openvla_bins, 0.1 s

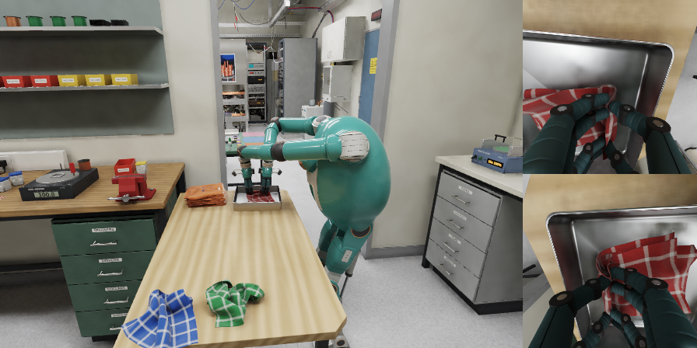R 19 92 1676, -10 92 38, 2 39 -92, 0, tips 0 -7 143, 12 8 145, -12 7 145. L -65 95 1679, 12 91 39, -4 -39 92, 0, tips 0 8 143, 12 -9 144, -12 -8 145. Base. Camera 668, -2 -95 -32

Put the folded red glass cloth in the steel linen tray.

128 128 128 128 128 128 27 128 128 128 128 128 128 128 128 128 128 128 128 128 128 128 26 128 128 128 128 128 128 128 127 128 128 128 128
